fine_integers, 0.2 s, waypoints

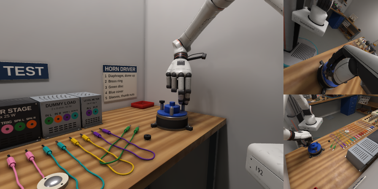R 260 -452 915, 0 0 -100, 22 98 0, 17, tips 22 47 176, 33 86 178, 9 86 177, -14 57 88, -30 57 79. Base. Camera 422 260 1038, 4 -99 -14, -100 -4 0
25997,-45231,91490,-3415,-31222,-49,1692,2163,4745,17642,3338,8569,17784,887,8566,17710,-1371,5713,8797,-2977,5680,7914,0,0,0

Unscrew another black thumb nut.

26072,-45111,91517,-3414,-31220,-65,240,2233,6206,17182,3227,7898,17603,871,8045,17475,-1371,5813,8397,-2977,5780,7614,3,12,4
